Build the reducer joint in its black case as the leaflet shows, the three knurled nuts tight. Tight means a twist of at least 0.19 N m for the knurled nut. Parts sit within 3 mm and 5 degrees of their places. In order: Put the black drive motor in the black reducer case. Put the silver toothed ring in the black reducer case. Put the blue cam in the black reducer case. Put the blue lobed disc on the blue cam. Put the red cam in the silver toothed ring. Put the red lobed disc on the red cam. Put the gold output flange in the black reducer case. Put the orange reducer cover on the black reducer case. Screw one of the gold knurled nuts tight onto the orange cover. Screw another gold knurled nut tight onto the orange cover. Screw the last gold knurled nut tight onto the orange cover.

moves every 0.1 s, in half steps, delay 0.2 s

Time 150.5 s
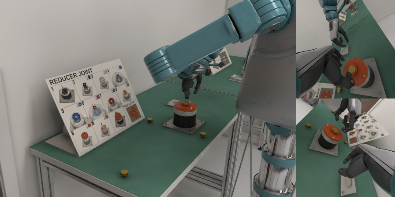C520 R560618598500600500412500452010t516529624i515565626m507543574e627518605 L547609559500600500494500400029t516483607i516423608m506456574e516551469

hold
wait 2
Lt500500501i500499502m500500501
Lt501504508i500493510m499499512
Lt503513515i502482516m498486535
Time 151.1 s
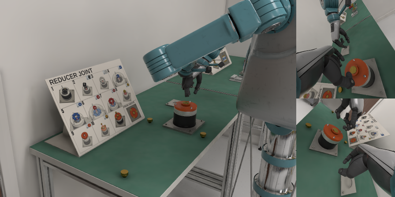C520 R560618598500600500412500452010t516529624i515565626m507543574e627518605 L547608559500600500494500400029t516483607i516423608m506456574e515551469

Lt498523515i505477513m499463546
Lt499523508i507482505m501443535
Li506492500m502454515
Lt499506499i503497500m502473502
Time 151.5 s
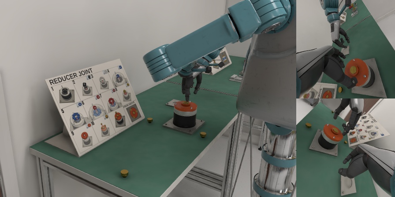C520 R560618598500600500412500452010t516529624i515565626m507543574e627518605 L547608559500600500494500400082t516506624i520397625m505421624e515551469

hold
Lm500496499
L501494498t500494501i500508501m500505499
L503482495t500489501i500512500m500512499
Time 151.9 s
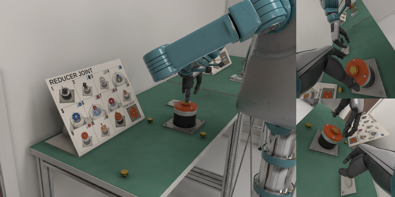C520 R560618598500600500412500452010t516529624i515565626m507543574e627518605 L548608559500600500494500400096t515511623i523396625m507394626e515551469

L509478480t500486501i501509500m500512500
L520490458t500488500i501505498m500512500
L531506436500502500500t500489500i500507499m500512500
L537516423t500488500i500511500m500512500
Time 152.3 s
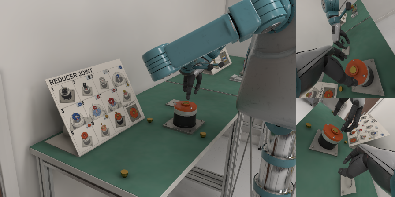C520 R560618598500600500412500452010t516529624i515565626m507543574e627518605 L550605554500600500494500400074t515497625i524408626m506408625e514550465

L538526419t500488500i500512500m500512500
L538536422t500490500i500512500m500511500e510510441
L533546433t500498500i500501500m500501500
L524556448i500501500m500501500
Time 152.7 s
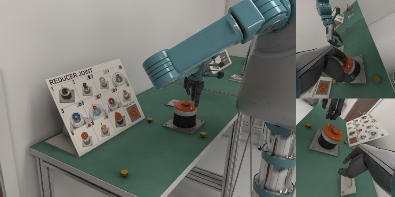C520 R560618598500600500412500452010t516529624i515565626m507543574e627518605 L557610538500600500493500400045t515483625i524422625m506423625e516553452

L518564464t500498500i500503500m500502500
L511568478t500495499
L505566489t500498500i500502500
L501554496t500497500i500502500m500502500
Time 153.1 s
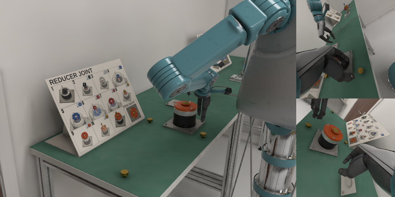C520 R560618598500600500412500452010t516529624i515565626m507543574e627518605 L561623529500600500493500400040t515481624i524425625m506426625e520557446

L501536498t500491499i500505499m500504499
Lt499500500i500501500m500500501
L500504500t500502500i500499500m500499500
hold
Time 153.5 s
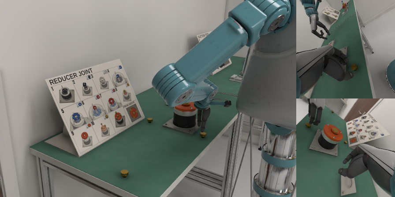C520 R560618598500600500412500452010t516529624i515565626m507543574e627518605 L562631529500600500493500400034t515477624i524428625m506428625e523560445

Lt500502500m500499500
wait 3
L502502501
L507510505
L511518508
L511526508
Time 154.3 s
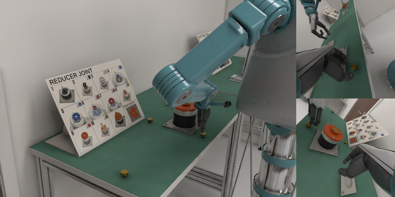C520 R560618598500600500412500452010t516529624i515565626m507543574e627518605 L562631529500600500493500400038t515480624i524427625m506427625e523561446

L508532503
L504528501
L500520500
L500510500
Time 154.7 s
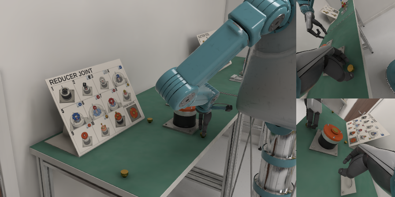C520 R560618598500600500412500452010t516529624i515565626m507543574e627518605 L564637530500600500493500400038t515480624i524427625m506427625e526564447

L500504500
hold
Lt500497500i500502500m500503500
Lt500495500i500504500m500505500
Li500504500m500505500
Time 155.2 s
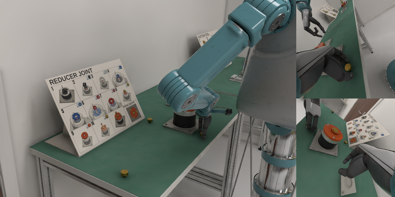C520 R560618598500600500412500452010t516529624i515565626m507543574e627518605 L564639530500600500493500400037t515479624i524427625m506427625e526565447

Lt500496500i500504500m500505500
Lt500496500i500504500m500505500
Li500504500m500505500
Lt500496500i500505500m500505500
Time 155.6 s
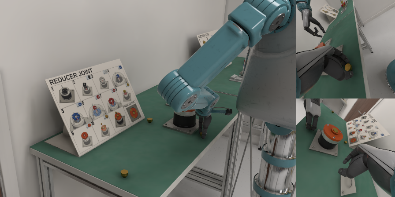C520 R560618598500600500412500452010t516529624i515565626m507543574e627518605 L564639530500600500493500400025t515474624i524433625m506434625e526565447

Lt500496500i500505500m500505500
Lt500501500i500505500m500500499
Lt500498500i500501500m500502499
Lt500493498i499501499m500504498
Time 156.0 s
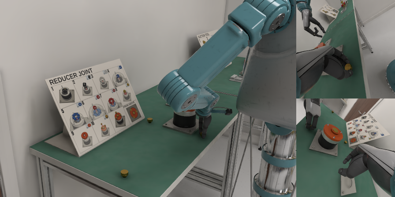C520 R560618598500600500412500452010t516529624i515565626m507543574e627518605 L564639530500600500493500400020t515472625i524437626m507437626e526565447

Lt501491498i499501499
Li499502499
Li500504499m500504499
Lt500492498
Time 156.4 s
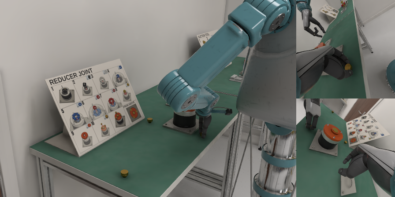C520 R560618598500600500412500452010t516529624i515565626m507543574e627518605 L564639530500600500493500400019t515471624i524437625m507438625e526565447

L500492500
L500482500e489490505
L499472502
L499468502
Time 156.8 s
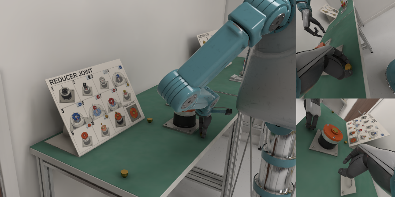C520 R560618598500600500412500452010t516529624i515565626m507543574e627518605 L564638530500600500493500400018t515471624i524437625m507438626e526564448

L500470500
L500474500
L500486500
L500496500
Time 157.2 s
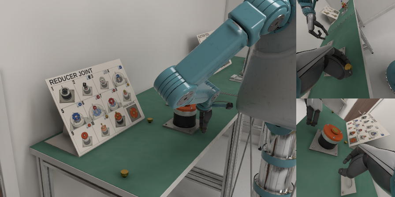C520 R560618598500600500412500452010t516529624i515565626m507543574e627518605 L564632530500600500493500400018t515471624i524437625m507438626e523562447

hold
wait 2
L500484500t502492498m499505498
L500466500
L497444505
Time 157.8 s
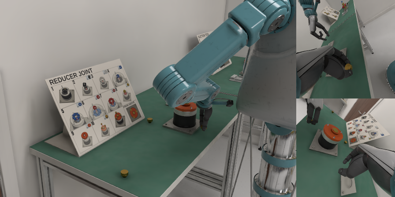C520 R560618598500600500412500452010t516529624i515565626m507543574e627518605 L564630530500600500493500400018t515471624i524437625m507438626e523561447

L492428514
L480426532
L471436548
L463454562
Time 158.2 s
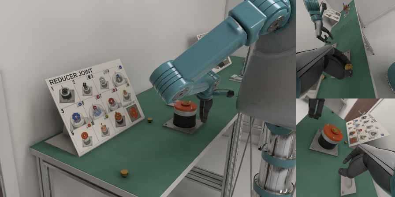C520 R560618598500600500412500452010t516529624i515565626m507543574e627518605 L562616533500600500493500400018t516471624i524437625m506438625e519556449

L461472566e482478553
L466488555
L476498537
L486508520
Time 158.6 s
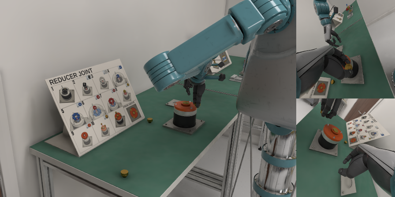C520 R560618598500600500412500452010t516529624i515565626m507543574e627518605 L555609545500600500493500400018t516471624i524437625m506438625e515552459

L493516510
Lt500493498i499504499m500503499
L500506500
hold
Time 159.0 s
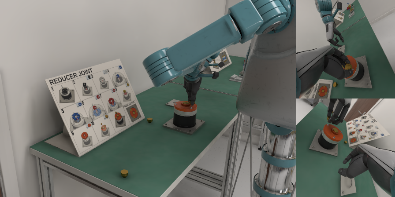C520 R560618598500600500412500452010t516529624i515565626m507543574e627518605 L552611549500600500493500400018t516471624i524437625m506438625e516553461

L500500500
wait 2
L500504500
L500508500
L500510500
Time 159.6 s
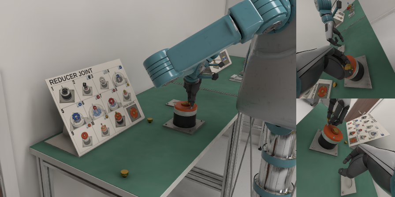C520 R560618598500600500412500452010t516529624i515565626m507543574e627518605 L552612549500600500493500400018t516471624i524437625m506438625e516553461

L500510500
hold
hold
L500502500
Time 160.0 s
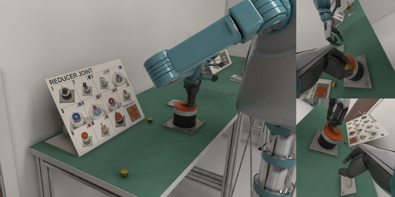C520 R560618598500600500412500452010t516529624i515565626m507543574e627518605 L552614549500600500493500400018t516471624i524437625m506438625e516554461

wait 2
L501502498499524502500t500490498i499505499m500505499
L501502498499548502500t501484496i499508498m500507498
L501502498498564499500t501482495i498509497m500509497
L501502498498572499500e471436541
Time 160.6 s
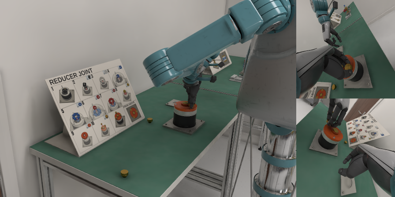C520 R560618598500600500412500452010t516529624i515565626m507543574e627518605 L552614549499600500477500403017t515470624i524438625m506438626e514550462

L500502497498576499500m500509496
L498502499500576500500
L498502499500578500500
L498502499500584500500
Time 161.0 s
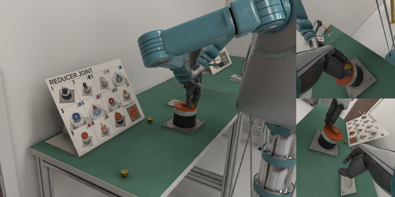C520 R560618598500600500412500452010t516529624i515565626m507543574e627518605 L552614549499600500425500433017t515470624i523437625m506438625e510540471

L500502500498596499500
L501502498498606499500
L501502498498610499500
L501502498499610502500e546494598
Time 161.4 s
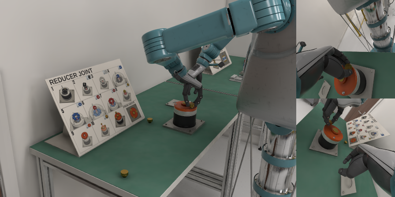C520 R560618598500600500412500452010t516529624i515565626m507543574e627518605 L552614549500600501401500488017t515469624i523437625m506438625e515542485

L501502498499610502500
L500500497499610502500
L498500499499610502500
L498502499499600502500t501490497i500505498m500505498e546486560
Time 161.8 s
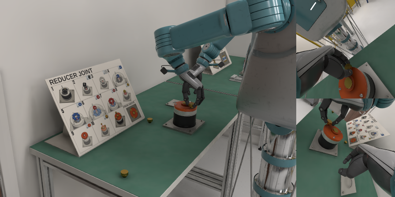C520 R560618598500600500412500452010t516529624i515565626m507543574e627518605 L553614549500600501422500563017t515470624i523438625m506438625e525540503

L498500499499578502500t500499500i500501500m500501500
L498500499499552502500t500501500i500499500m500499500
L498500499500524500500t500501500i499498500m500498500
Lt500501500i500497500m500498500
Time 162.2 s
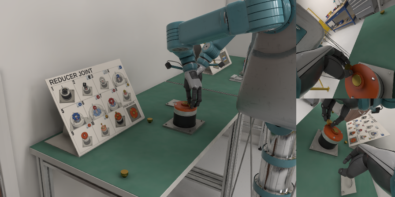C520 R560618598500600500412500452010t516529624i515565626m507543574e627518605 L553614549500600500470500595019t515472625i524437625m506438626e532538512

Lt501502500i500497500m500497500
hold
L502500501500490500500
L502502501500470500500
